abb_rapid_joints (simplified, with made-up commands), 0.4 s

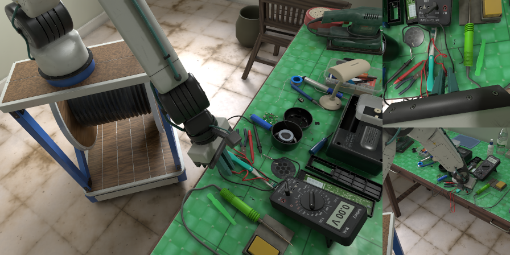R joints -38 35 112 32 9 -42, 731 383 26, 28 33 -90, 76 -65 0, 8. Camera 1026 284 582, -62 5 -78, 21 97 -10
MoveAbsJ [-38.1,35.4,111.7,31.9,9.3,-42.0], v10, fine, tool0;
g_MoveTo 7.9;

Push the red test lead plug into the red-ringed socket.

MoveAbsJ [-38.4,32.8,111.0,20.3,12.2,-24.9], v150, fine, tool0;
g_MoveTo 0.0;
